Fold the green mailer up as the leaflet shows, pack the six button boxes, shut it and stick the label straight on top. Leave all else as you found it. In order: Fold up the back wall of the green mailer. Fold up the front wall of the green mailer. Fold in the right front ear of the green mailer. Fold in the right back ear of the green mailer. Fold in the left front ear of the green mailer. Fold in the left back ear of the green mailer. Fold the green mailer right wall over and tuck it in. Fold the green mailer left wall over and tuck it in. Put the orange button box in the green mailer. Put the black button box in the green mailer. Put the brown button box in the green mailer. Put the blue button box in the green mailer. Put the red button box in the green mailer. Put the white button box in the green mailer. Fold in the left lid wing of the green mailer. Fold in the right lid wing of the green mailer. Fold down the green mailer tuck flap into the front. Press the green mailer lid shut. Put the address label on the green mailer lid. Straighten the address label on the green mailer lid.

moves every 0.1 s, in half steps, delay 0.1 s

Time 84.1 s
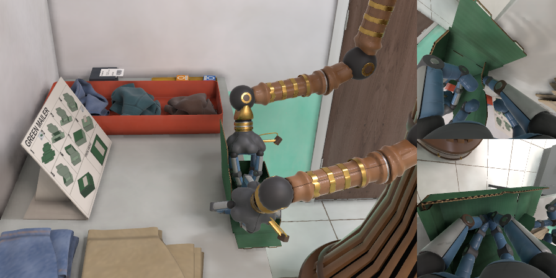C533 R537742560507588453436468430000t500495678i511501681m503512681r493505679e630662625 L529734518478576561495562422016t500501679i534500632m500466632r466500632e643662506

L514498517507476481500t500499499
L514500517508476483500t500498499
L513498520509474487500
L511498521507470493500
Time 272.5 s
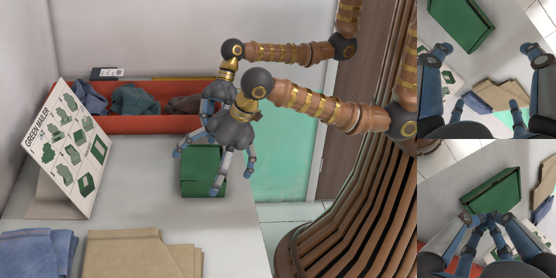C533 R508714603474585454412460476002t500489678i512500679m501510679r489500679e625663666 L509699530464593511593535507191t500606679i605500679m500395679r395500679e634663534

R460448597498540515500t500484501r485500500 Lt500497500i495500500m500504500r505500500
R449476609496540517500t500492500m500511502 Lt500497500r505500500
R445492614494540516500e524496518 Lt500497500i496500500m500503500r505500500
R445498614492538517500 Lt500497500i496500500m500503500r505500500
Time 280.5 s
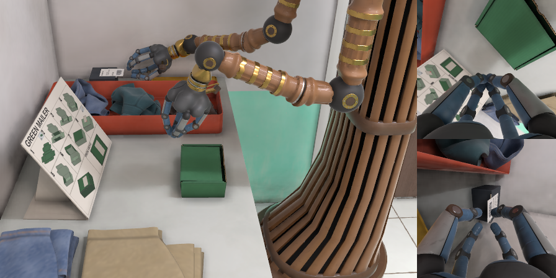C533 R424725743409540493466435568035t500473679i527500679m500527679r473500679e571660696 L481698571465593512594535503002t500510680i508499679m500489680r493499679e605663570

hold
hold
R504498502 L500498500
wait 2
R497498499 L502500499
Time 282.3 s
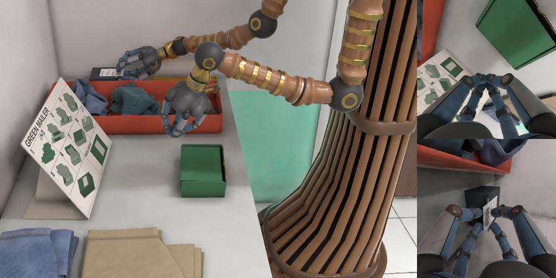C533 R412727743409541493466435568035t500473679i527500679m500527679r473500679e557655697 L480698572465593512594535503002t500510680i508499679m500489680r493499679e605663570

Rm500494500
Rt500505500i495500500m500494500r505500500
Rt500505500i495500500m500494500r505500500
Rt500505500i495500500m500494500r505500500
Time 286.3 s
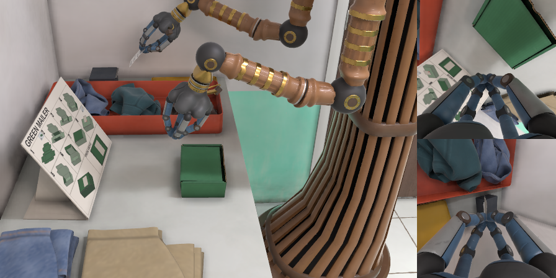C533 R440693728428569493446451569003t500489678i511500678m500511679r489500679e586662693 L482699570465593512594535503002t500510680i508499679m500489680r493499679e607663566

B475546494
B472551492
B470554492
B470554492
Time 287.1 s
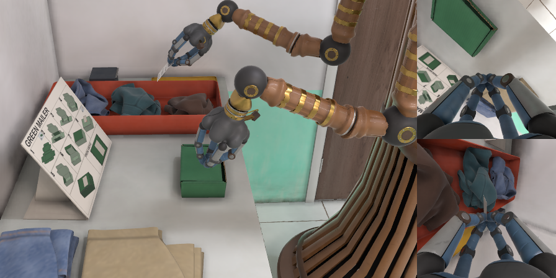C533 R473692691428569497449451571003t500489678i511500678m500511679r489500679e616662653 L508698531465593514594535498002t500510680i508499679m500489680r493499679e631663526

B485528496
B491517497
hold
Ri490501494r506501497
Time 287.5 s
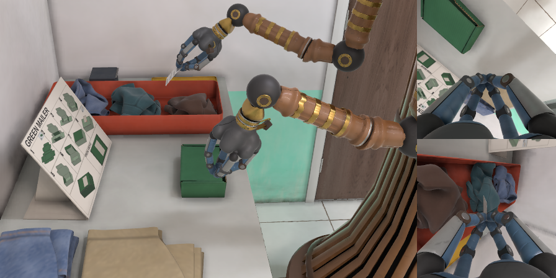C533 R480692682428569498450450571003t500489678i511500678m500511679r489500679e623662641 L513699522465593515594535498002t500510680i508499679m500489680r493499679e637663514

hold
Ri491500495
hold
hold
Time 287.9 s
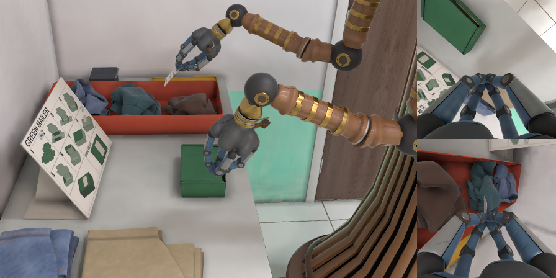C533 R480693684428569497450451572003t500489678i511500678m500511679r489500679e624662641 L512699523466593514594535497002t500510680i508499679m500489680r493499679e637663514

hold
hold
hold
hold
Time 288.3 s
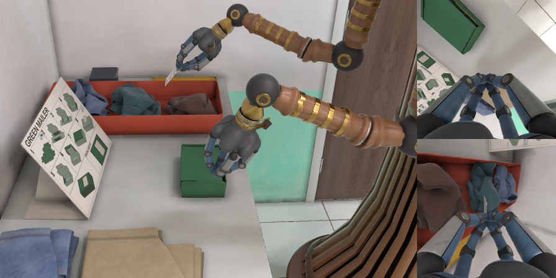C533 R480692683428569497450451571003t500489678i511500678m500511679r489500679e624662641 L513698522466593514594535497002t500510680i508499679m500489680r493499679e637663514

R517502449 L492504517503512498500
R532504394501500497500 L481508534508524495500
R537506376t500508495i489500493r507501496 L478510536510528494500
R537506379501498497500i488500493m500489494r509501496 L478510536510528494500
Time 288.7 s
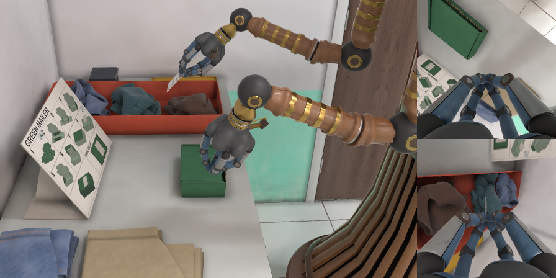C533 R484693668429570498450451571003t500489678i511500678m500511679r489500679e632663642 L510700528470593522594533488002t500510680i508499679m500489680r493499679e633663517

R535508380501498497500t500509494i486500492m500488493r510501495 L476512537510526494500
R532508380501498497500 L475512540511526495500
R534508379501498497500 L477510538512528497500
R535508380501498497500t500508496i488500493m500490495r508501496 L478510536513528499500
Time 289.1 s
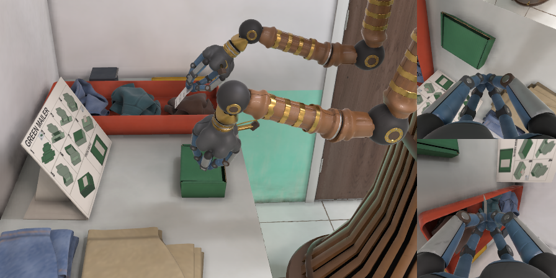C533 R491695645430571498448452571003t500489678i511500678m500511679r489500679e643663646 L505703536479592534591531473002t500510680i508499679m500489680r493499679e621661524

R536508382501498497500t500506497i490500495m500492496r506501497 L479510537513526499500
R536508382 L479510537512524500500
R535512380501498502500i490500494 L477510538513526501500
R536520382502498506500 L476512537515526502500
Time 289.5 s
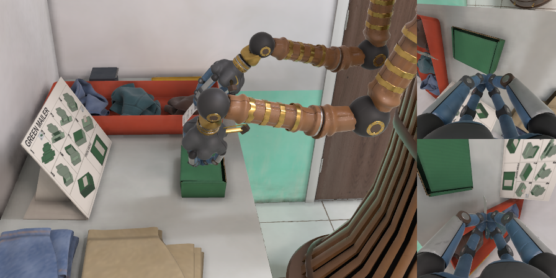C533 R499697618431573498447452570003t500489678i511500679m500511679r489500679e647663647 L500705545489588546584533457002t500510680i508499679m500489680r493499679e610658529

R535536387499500517500e510498512 L477510538515524502500
R533548396499500529500 L479510537515522502500
R528548421500498533500t500508496i488501493m500490495r507501496 L485506529511516502500
R519546448499498532500t500508495i487501492m500489494r509501495 L493502514507510503500
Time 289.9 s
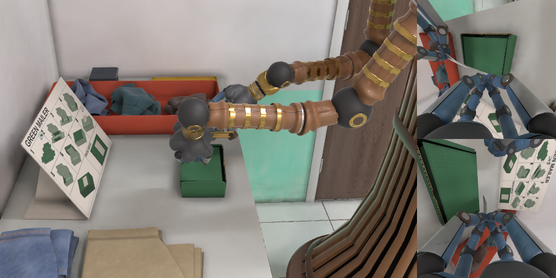C533 R506706591421561499456443570003t500489678i511500678m500511679r489500679e649662648 L494708555499581559573541446002t500510680i508499679m500489680r493499679e599654532

R516544459497498533500t500509494i486501491m500487493r510501494 L497502509504506502500
R514542463499498532500m500488493r510500494 L497500507504504502500
R513538468498498527500
R509524477497498518500t500507496i488500493m500490495r508500496 L501500502500500500500
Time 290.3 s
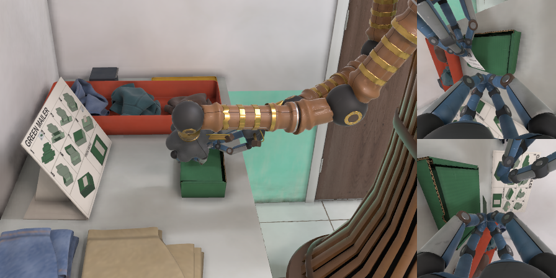C533 R509715581409541498469435570002t500489677i511501678m500511679r489501679e652662648 L493709557500579562570544444002t500510680i508499679m500489680r493499679e595652532

R505510490t500508495i487501492m501489494r509501495
R502502499501500502500t500507496i488501493m501490495r507501496
Rt500506497i490501494m500490494r506500497
Ri492499496
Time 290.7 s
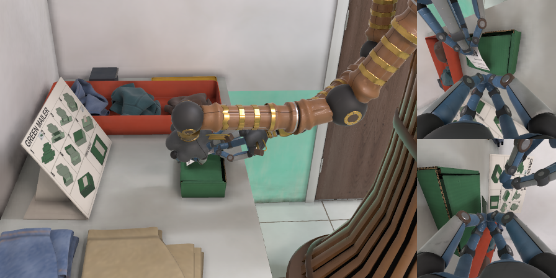C533 R509717579406535497473434570002t500489677i511501678m500511679r489500679e651662647 L493709557500579562570544444002t500510680i508499679m500489680r493499679e595652532

L502498499
hold
L503496498
hold
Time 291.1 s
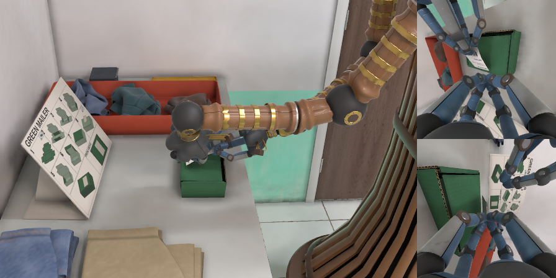C533 R509717579406535497473434570003t500489678i511500678m500511679r489500679e651662647 L493709557500579561570544444002t500510680i508499679m500489680r493499679e595652532

R503498501 L503498501
hold
hold
R503510501 L503504531
R504520500 L507510562
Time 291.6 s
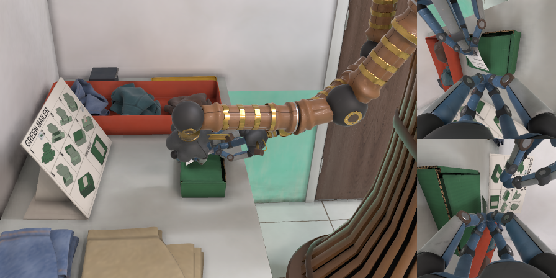C533 R510717579407535497473434570003t500489678i511500678m500511679r489500679e651662647 L493709556500579561570544444002t500510680i508499679m500489680r493499679e595652532

R504522500 L508516576e507500526
R504520502 L509520573
R504518502 L509530566
R503512501 L509540551
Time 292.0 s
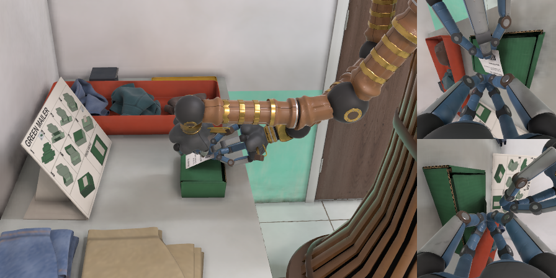C533 R510722580406535497473434570003t500489678i511500678m500511679r489500679e650662646 L494713573501579561570543444002t500510680i508499679m500489680r493499679e598652537

R502506499 L508540531
L506534510
L504528500
R502498499 L503524498
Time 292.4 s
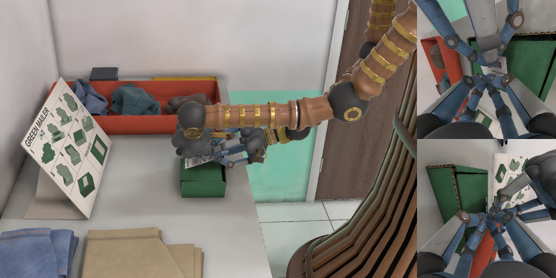C533 R510724580406535497473434570003t500489678i511500678m500511679r489500679e649662646 L495721579501579561570543444002t500510680i508499679m500489680r493499679e598653538

Rt500507496i491500495m500489494 L500524500
L500522500
L502516499
L504514500i458501465
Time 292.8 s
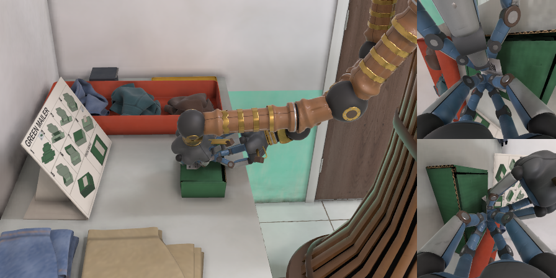C533 R510724579407535497473434570003t500489678i511500678m500511679r489500679e649662646 L495727579501579562570544444002t500510679i508499679m500488680r493499679e597652538

hold
Rt500508495i490500494m499488493r507500496 L502512499t500471479
Rt500509495i488500493m499486492r509500495
Rt500510494i487500492m499485491r510500494
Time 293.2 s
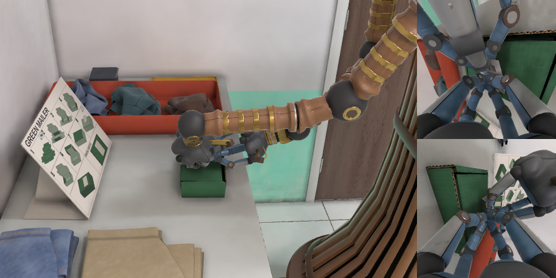C533 R510724579406535497473434570003t500489678i511500678m500511679r489500679e649662646 L495727579501578562570544444001t500509679i508498679m500488680r493498679e597652537

Rt500507496i490500495m500489494r508500496
Rt500502499i497500498m500496498r503500499
Rt500499500i501500500m500501500r499500500
Rt500498500i501500500m500502500r498500500
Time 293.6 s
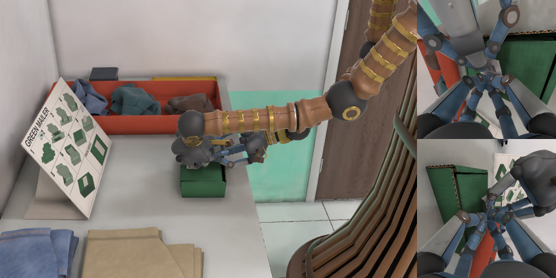C533 R510724579406535497473434570003t500489678i511500679m500511679r489500679e649663646 L495727579501578562570544444001t500509679i508498679m500488680r493498679e597652537

Rt500498500i502500500m500502500r497500500
Rt500497500i502500500m500502500r497501500
Rt500494500i505500499m500505499r493501500
Rt500493501i504500500r492501501
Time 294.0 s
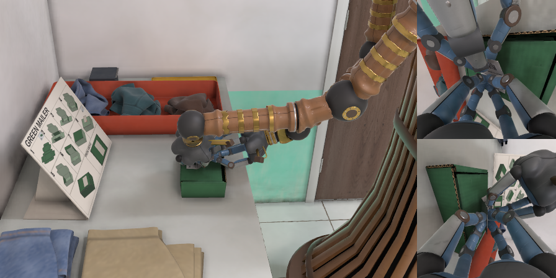C533 R510724580406535497473434570007t500487678i514500679m500514679r487499678e649663646 L495727579501579562570544444001t500509679i508498679m500488680r493498679e597652538

Rt500492502i504500500m500504500r491502501
Rt500492503
Rt500492503r491503502
Rt500493503r495502502
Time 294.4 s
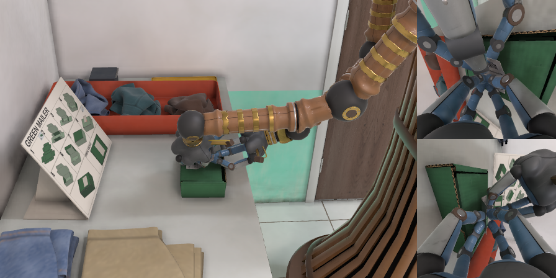C533 R510724580406535497473434570016t500483677i518500678m500518679r482499678e649663646 L495727579501579562570544444001t500509679i508498679m500488680r493498679e597652538

Rt500500501i497500499m500496498r503500499
R505500497t500506498i492500496m500491496r510499496
R508500497t500510495i487500493m500487492r515499492
R509498499t500508496i491500495m500491495r511500494
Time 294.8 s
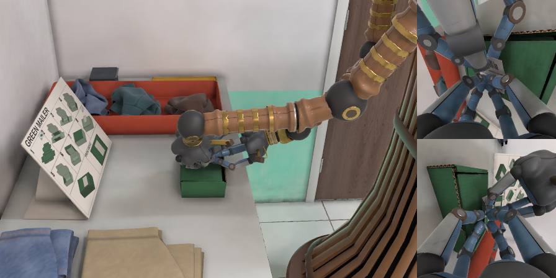C533 R511724580406535497473434570012t500481679i514500676m500513677r482500678e649662646 L495727579501579562570544444001t500509679i508498679m500488680r493498679e597652538

R513498499r508500496
R517496501i497501499m501497499r505502499 L504512500
R519496500r503502499
R518496498t500506497i498501500m501498500r502503500
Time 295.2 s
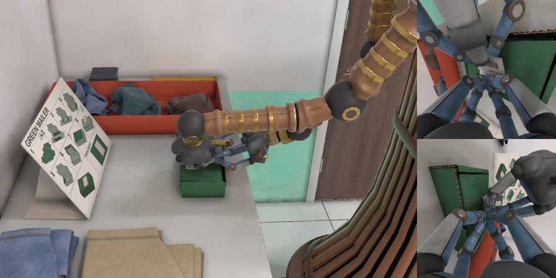C533 R512724580406535498473434570009t500482679i511499675m499510675r486498676e650662646 L495727579501579562570544444001t500509679i508498679m500488680r493498679e597652537

R519496497t500504498i500501500m501500500r500502500
R521496499t500502499i502501501m501501501
R521498499t500501499i503501501m501502501r500501500
R521498499t500502499
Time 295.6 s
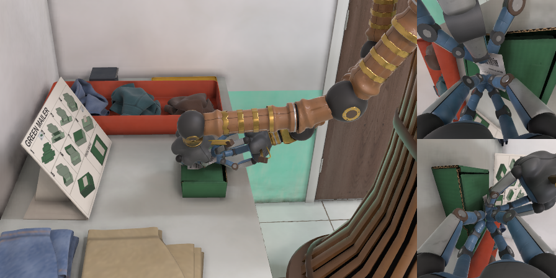C533 R513724580406535498473434570010t500482679i512499676m499512676r484499678e651662647 L495727579501579562570544444001t500509679i508498680m500488680r493498679e597652537

R521496499t500502499i501501501m501502501
R519496497i501500501r500503500
R519498500t500501499
Rt500499501i504500502m500505502r498501501
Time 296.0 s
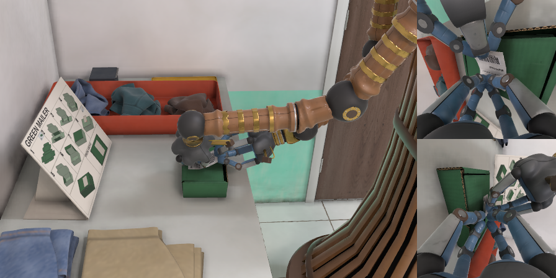C533 R517724579406535497473434570011t500483678i514500677m500513677r484500678e652662648 L495727579501579562570544444001t500509679i508498680m500488681r493498679e597652537

R501500502t500498501
hold
Ri502500500
hold
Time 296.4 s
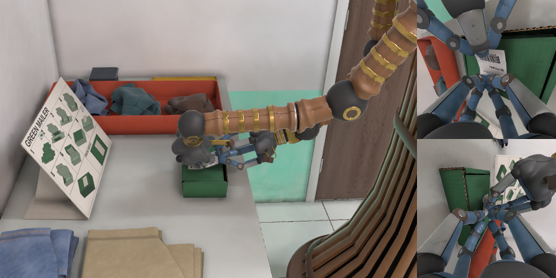C533 R517724580406535497473434570017t500482679i517500679m500518679r482501679e653662649 L495727579501579562570544444001t500509679i508498680m500488681r493498679e597652537

hold
R504500500
R509498499
R510498501
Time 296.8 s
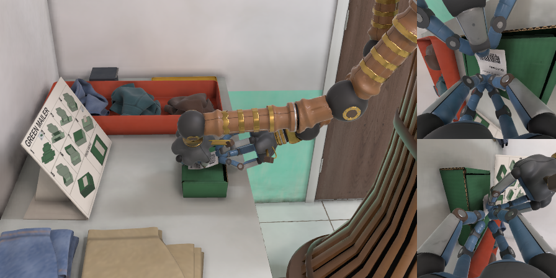C533 R518724579406535497473434570017t500482679i518500679m500518679r482501679e653662649 L495727579501579562570544444001t500509679i508498680m500488681r493498679e597652537

R510500501
R510500501
R512494507
R527472538502498492500
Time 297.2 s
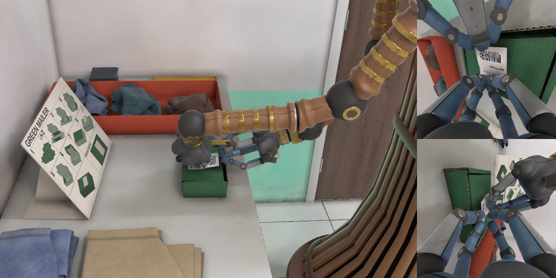C533 R520724580407535497473434570017t500482679i518500679m500518679r482501679e654662650 L495727579501579562570544444001t500509679i508498680m500488681r493498679e597652537

R540452570503494482500e566478562
R537446588503492479500e564472573
R522446593503492479500e546472572
R511446595502492477500e529472574
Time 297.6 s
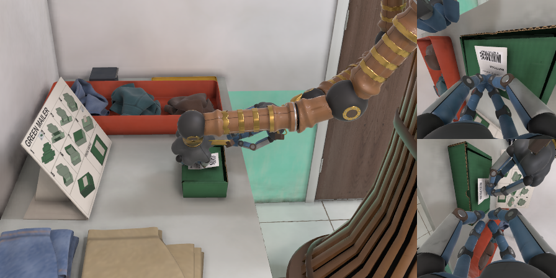C533 R527715593411546495463436568017t500481679i518500679m500518679r482501679e666657662 L495727579501579562570544444001t500509679i508498680m500488681r493498679e597652537

R507448596502490477500e514472581
R504448599502490477500e503468586
R504446602504488476500e492464591
R502450589503490479500e485466581
